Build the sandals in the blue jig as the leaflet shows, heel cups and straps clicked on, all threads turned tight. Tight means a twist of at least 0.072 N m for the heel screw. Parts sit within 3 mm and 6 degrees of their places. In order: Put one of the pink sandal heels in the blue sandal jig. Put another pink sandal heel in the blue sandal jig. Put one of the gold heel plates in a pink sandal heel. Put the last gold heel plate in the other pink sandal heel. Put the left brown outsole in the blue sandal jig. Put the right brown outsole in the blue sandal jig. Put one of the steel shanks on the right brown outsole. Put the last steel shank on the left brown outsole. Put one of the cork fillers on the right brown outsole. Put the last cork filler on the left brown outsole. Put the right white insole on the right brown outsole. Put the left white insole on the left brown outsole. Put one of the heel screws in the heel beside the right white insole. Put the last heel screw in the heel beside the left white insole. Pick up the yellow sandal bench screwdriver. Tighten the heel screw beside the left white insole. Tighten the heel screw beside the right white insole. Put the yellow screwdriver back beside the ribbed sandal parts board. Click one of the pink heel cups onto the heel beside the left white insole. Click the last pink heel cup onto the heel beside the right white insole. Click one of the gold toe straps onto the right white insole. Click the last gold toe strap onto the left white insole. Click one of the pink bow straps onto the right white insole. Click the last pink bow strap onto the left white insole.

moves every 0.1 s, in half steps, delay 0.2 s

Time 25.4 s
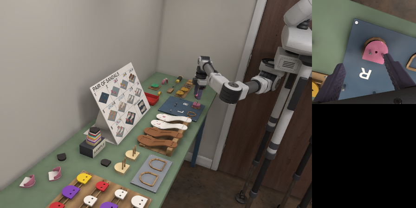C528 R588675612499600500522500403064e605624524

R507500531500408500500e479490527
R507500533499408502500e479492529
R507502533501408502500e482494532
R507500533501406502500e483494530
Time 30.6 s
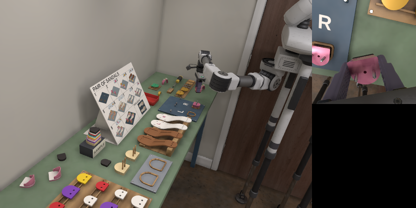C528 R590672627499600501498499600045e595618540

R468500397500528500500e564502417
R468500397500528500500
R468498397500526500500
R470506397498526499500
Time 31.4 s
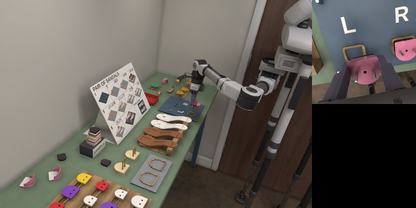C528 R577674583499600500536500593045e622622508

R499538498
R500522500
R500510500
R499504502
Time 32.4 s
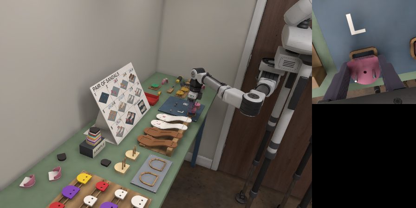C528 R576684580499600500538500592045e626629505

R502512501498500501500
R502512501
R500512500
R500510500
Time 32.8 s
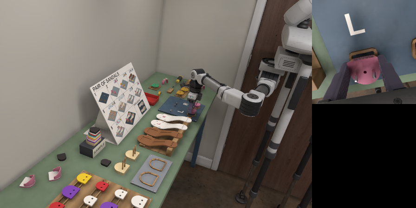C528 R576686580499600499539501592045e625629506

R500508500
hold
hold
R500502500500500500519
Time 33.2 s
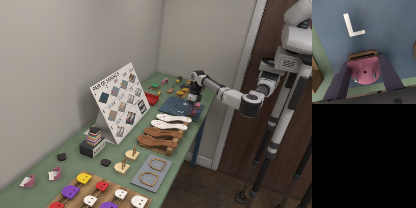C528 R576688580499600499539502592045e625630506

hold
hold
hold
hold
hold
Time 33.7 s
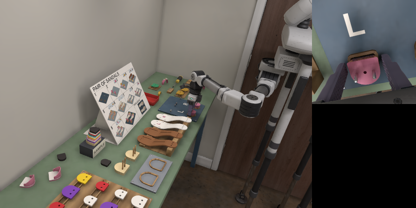C528 R576688580499600499539501592064e626630506

R500496500
R500486500e501486498
R499472502e498478499
R500452506
R498442520
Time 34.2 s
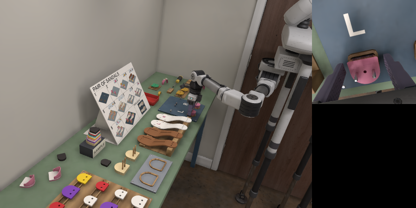C528 R576687580499600499539502592064e625629506

R498452556
R497472587e435484551
R497490601e429488562
R497498601e428494572
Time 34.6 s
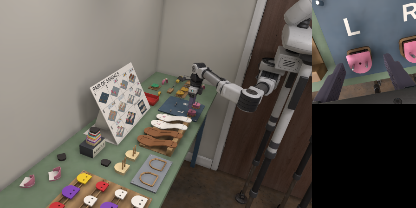C528 R576676586498600499539502592064e621624509

R498500604e432498574
R498500604
R498500604
R499502602502500501500
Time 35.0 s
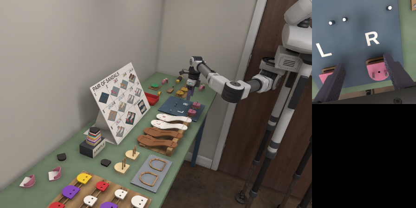C528 R575675607499600499539501592064e606622524

R497500601
R497500601
R498500604
R498500604
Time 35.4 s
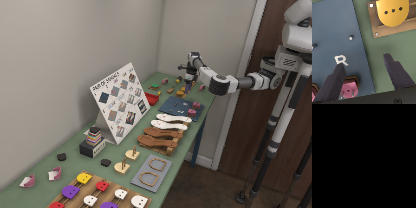C528 R574675629499600500539501592064e594623542

R496502603
R498508598
R498520583
R500528563e493490558
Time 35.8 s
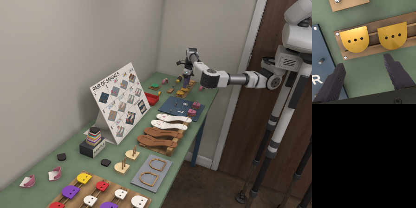C528 R574675652499600500539500592064e587624563

R500528535e497488530
R498520512
R499512502
R500506500
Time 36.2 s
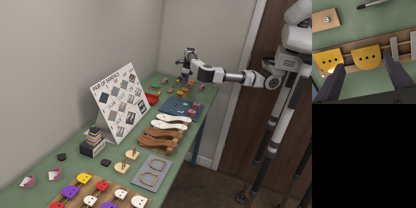C528 R574680665499600500539500592064e586623577

hold
hold
R499508502500498500500
R501516502
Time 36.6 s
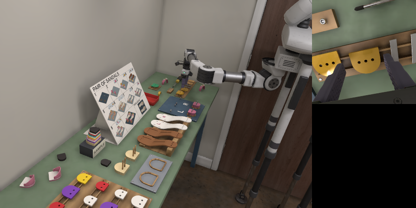C528 R574682666499600500539500592064e586624577

R501524502500498500500
R500528500
R500524500
R500516500
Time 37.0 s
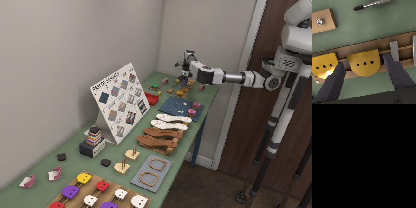C528 R574685666499600500538500593064e586626577

R500508500
hold
hold
R500500500500500500487
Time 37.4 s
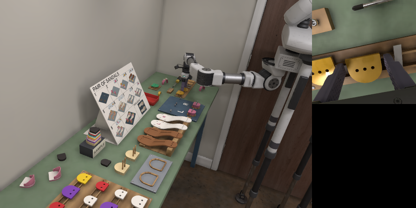C528 R574688666499600500537500593064e586628577

hold
hold
hold
hold
hold
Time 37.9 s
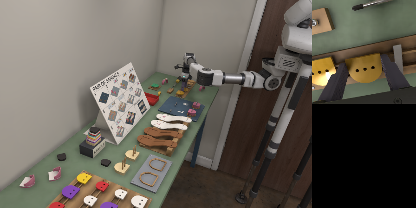C528 R574688666499600500537500593055e586628577

R500494500500500500496
R500484500
R501464498e499474496
R502440494
R504436472
R513454437
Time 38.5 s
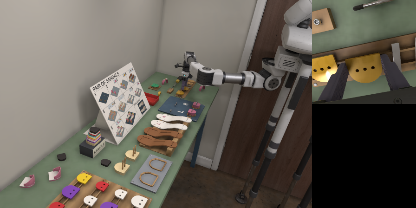C528 R574685666499600501537500593054e586626577

R519474410
R520488397e518494399
R521494396e527494397
R521498396e532496401
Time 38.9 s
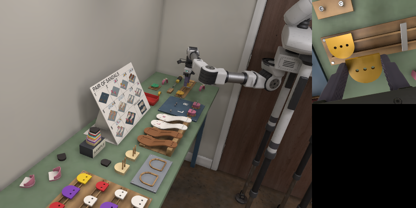C528 R576675654498600501537500593054e587622565

R521500396499502498500e539506399
R521494396e546498403
R523496396
R522496398
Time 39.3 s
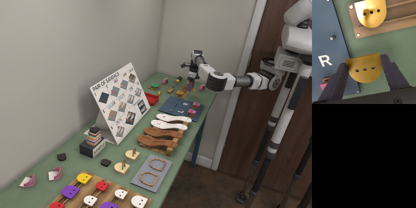C528 R581674632499600501538500593054e594621543

R518500411
R513514435
R508522461
R503524484
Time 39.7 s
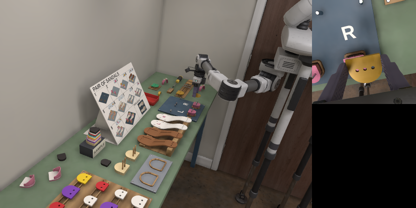C528 R585673611499600500538500592054e606622524

R501518496
R500510500
R500504500
hold
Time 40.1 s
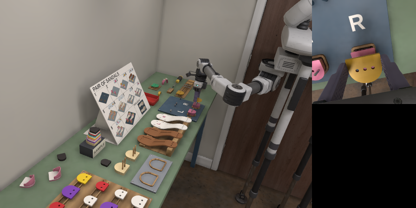C528 R586678606499600500538500592054e609625519

hold
hold
R500504500
R500510500502502501500
R500512500
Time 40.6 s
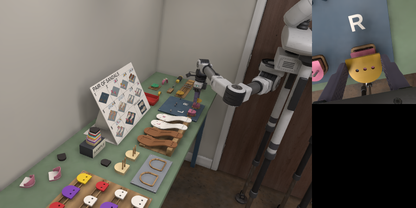C528 R586678606499600500538500592054e609625519

R500512500
R502512501
R500512500
R500512500
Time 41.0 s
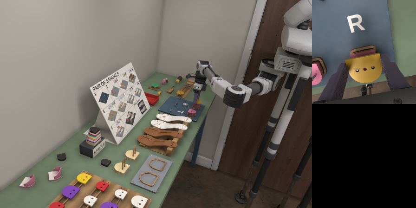C528 R586681606499600501539500592054e610627519

R500512500
R502512501
R500512500
R500510500
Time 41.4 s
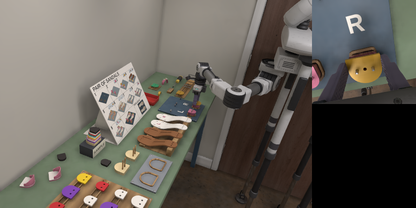C528 R586683606499600501539500592054e610628519

hold
R500500500
hold
hold
hold
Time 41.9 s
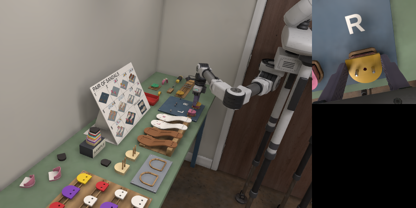C528 R586685606499600500539500592054e610629519

hold
hold
R500500500500500500511
hold
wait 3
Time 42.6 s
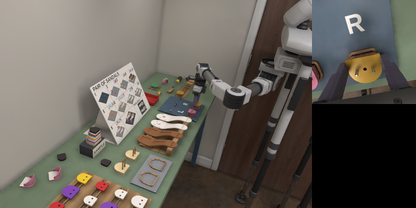C528 R587685606499600501539500592061e610629519

hold
R500494500
R500482500
R495468509
R486456525
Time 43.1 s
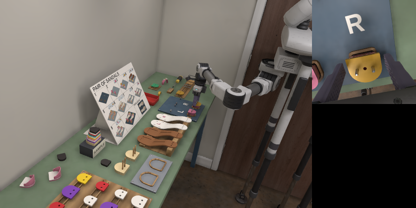C528 R587684606499600501539500592065e610629519

R476458547
R463476575
R454494593498500499500e437488592
R449502600498498499500e441490599
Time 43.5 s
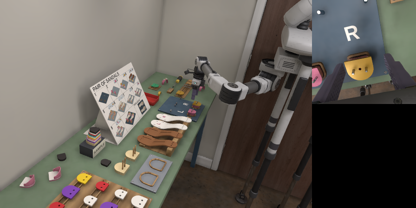C528 R583675613499600501539500592065e606625524

R449504600e449494600
R449504600e459496601
R453508594
R459520582
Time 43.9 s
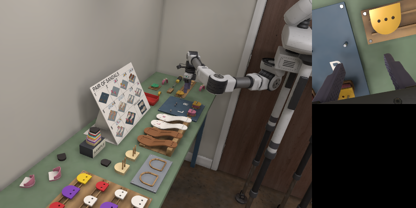C528 R572675634500600500538500592065e593624544

R470526560
R485530531
R495524509
R498514501
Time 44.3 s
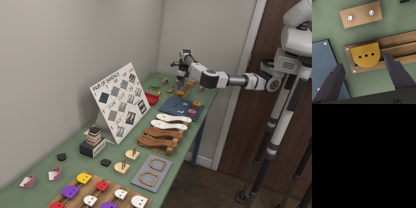C528 R564679649500600500538500592065e588625562

R498506499
hold
hold
hold
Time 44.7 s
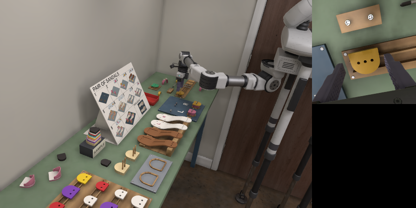C528 R564682650500600500538500592065e587627563

R502508501500498500500
R502518501
R502524501e500502500
R500526500e500502500
R500522500e501508502
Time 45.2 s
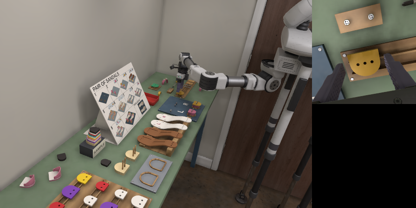C528 R564684650500600500537500593065e587628563

R500518500
R500508500499500502500
hold
hold
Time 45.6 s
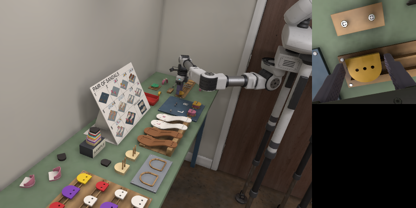C528 R564688650500600500537500593065e587629563

hold
R500502500500500500486
hold
hold
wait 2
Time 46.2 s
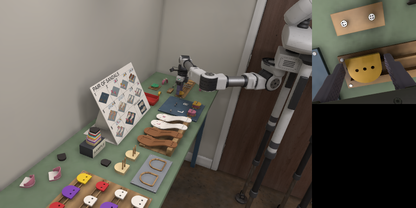C528 R564688650499600501537500593060e588629563

hold
R499496498498498499496
R499484498
R500464500
R501442496
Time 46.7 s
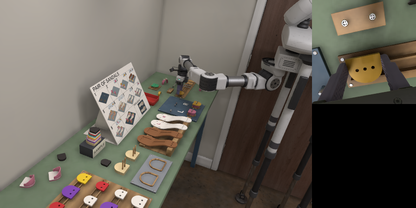C528 R564688650499600500537500593054e587629563

R504438474
R510452438e514474439
R516472411
R517486401
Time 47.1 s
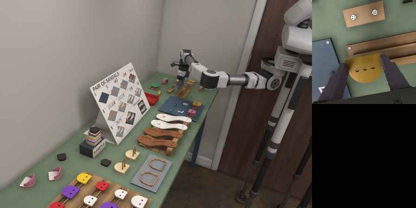C528 R565677646499600500537501593054e588625561

R518496399501502498500
R516498398
R516496398
R518496399e555492412
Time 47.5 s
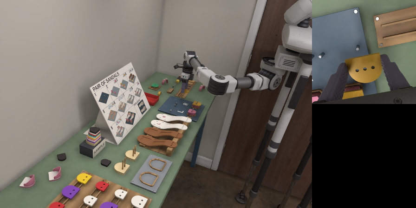C528 R569674625499600500537500593054e594624542

R518496399e559490415
R518496399e566496419
R516496398e570502425
R515498400e573504432
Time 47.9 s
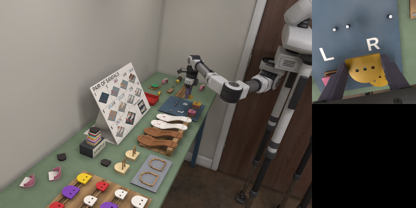C528 R572673603499600500538500593054e606624523

R515504415501502498500e567506443
R511514436
R507522462
R503524484
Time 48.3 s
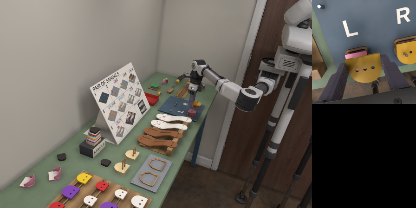C528 R576674584499600500538500592054e621625508

R501518498
R499510502
hold
hold
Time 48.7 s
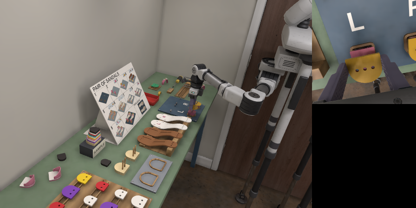C528 R576678580500600500538500592054e625627505

hold
R500502500
R499508498
R499512498
R498512499
R500512500499500502500
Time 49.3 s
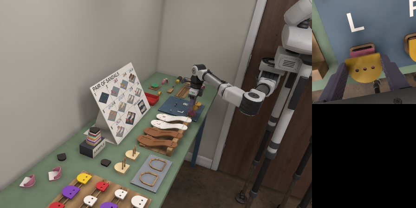C528 R576679580500600500538500592054e625628506

R500512500
R500512500
R500512500
R500512500
